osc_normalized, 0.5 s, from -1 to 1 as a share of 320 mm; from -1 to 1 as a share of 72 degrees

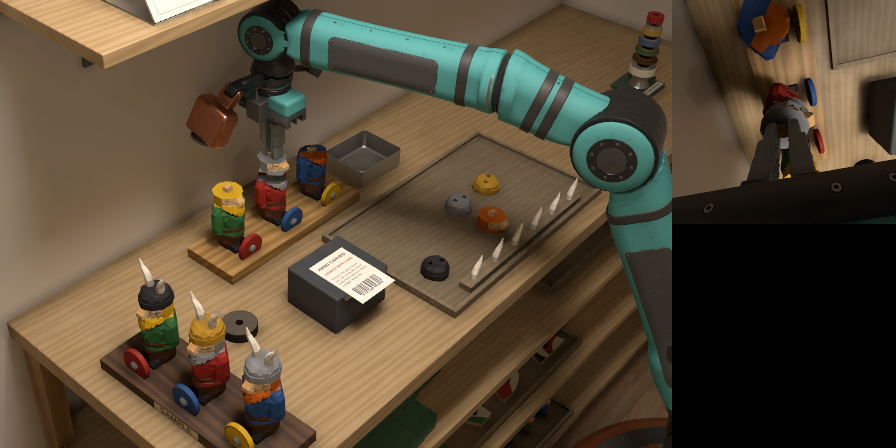R 802 333 161, 0 0 -100, -99 -11 0, 11. Base. Camera -241 1190 1043, 57 -55 -61, -68 -73 3

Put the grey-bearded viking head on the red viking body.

[0.002, 0.000, -0.011, -0.001, 0.004, 0.003, 1.00, 0.000, 0.000, 0.000]
